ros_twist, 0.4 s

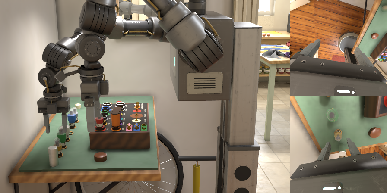R 576 39 120, -1 0 -100, -100 1 1, 52. L 388 359 273, 0 0 -100, 0 -100 0, 110. Base. Camera 247 1381 644, 0 -96 -29, -100 1 -2

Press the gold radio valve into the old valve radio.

right_twist: {linear: {x: 0.000, y: 0.000, z: -0.017}, angular: {x: 0.00, y: 0.00, z: 0.00}}
right_gripper: {position: 0.052}
left_twist: {linear: {x: 0.000, y: 0.000, z: 0.000}, angular: {x: 0.00, y: 0.00, z: 0.00}}
left_gripper: {position: 0.110}
cmd_vel: {linear: {x: 0.000, y: 0.000}, angular: {z: 0.000}}
